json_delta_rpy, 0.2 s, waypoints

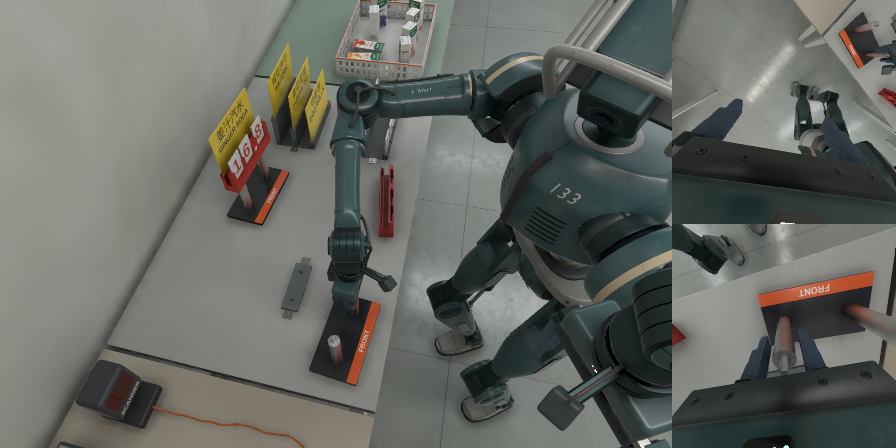R 455 -26 924, -1 0 -100, 53 85 0, 38. L 297 339 1308, 0 0 -100, 0 -100 0, 110. Base. Camera 546 397 1822, -10 -57 -82, -96 26 -7

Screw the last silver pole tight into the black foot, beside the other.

{"right": {"position": {"x": 0.0, "y": -0.3, "z": 0.6}, "rotation": {"roll": 0.4, "pitch": -0.3, "yaw": 45.0}, "grip": 0.16}, "left": {"position": {"x": -0.1, "y": 0.1, "z": -0.2}}, "base": {"forward": -0.3, "left": -0.2, "turn_left": 0.0}}
